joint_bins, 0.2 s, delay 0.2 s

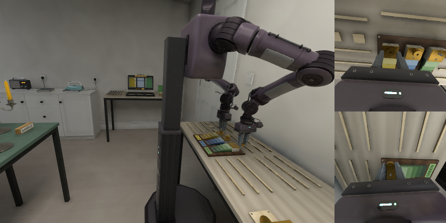R joints 65 37 -114 111 -58 -32 -119, 291 -129 82, 0 0 -100, -99 -13 0, 25. L joints 48 34 -94 107 -70 -41 156, 286 93 80, 0 0 -100, 0 -100 0, 36. Torso joints 886. Base. Camera -266 -824 478, 16 95 -28, 99 -15 4

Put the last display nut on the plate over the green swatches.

139 108 114 125 134 136 62 35 128 128 128 128 128 128 128 84 128 128 128 128
